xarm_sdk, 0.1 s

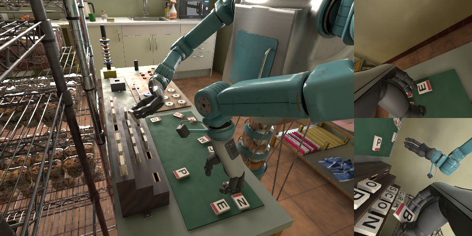R 529 20 181, 89 35 -29, -30 93 22, 28, tips 15 23 125, 21 67 126, 4 67 125. L 369 262 85, 9 -28 -95, 43 -85 29, 38, tips 15 -21 125, 22 -73 126, 4 -74 125. Base. Camera 597 563 501, -30 -79 -53, -94 33 3
right.set_servo_cartesian([529.4, 20.3, 181.0, 143.1, 68.9, 162.9])
right.set_gripper_position(251)
right.move_thumb(15.0, 23.3, 124.8)
right.move_index(21.0, 66.6, 125.6)
right.move_middle(4.0, 66.7, 125.4)
left.set_servo_cartesian([368.8, 261.9, 85.4, 163.0, 2.8, 26.0])
left.set_gripper_position(336)
left.move_thumb(14.8, -20.6, 124.8)
left.move_index(21.5, -73.5, 125.8)
left.move_middle(3.7, -73.8, 125.2)
base.move(0.0, 0.0, 0.0)

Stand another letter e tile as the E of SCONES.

right.set_servo_cartesian([545.4, 19.8, 183.8, 142.2, 76.7, 156.5])
right.set_gripper_position(120)
right.move_thumb(15.3, 28.0, 124.1)
right.move_index(20.5, 63.7, 125.2)
right.move_middle(4.1, 65.0, 125.3)
left.set_servo_cartesian([362.9, 272.4, 79.1, 167.3, 1.7, 21.2])
left.set_gripper_position(338)
left.move_thumb(14.9, -20.5, 124.8)
left.move_index(21.5, -73.5, 125.7)
left.move_middle(3.7, -73.8, 125.1)
base.move(-0.1, -0.1, 0.0)
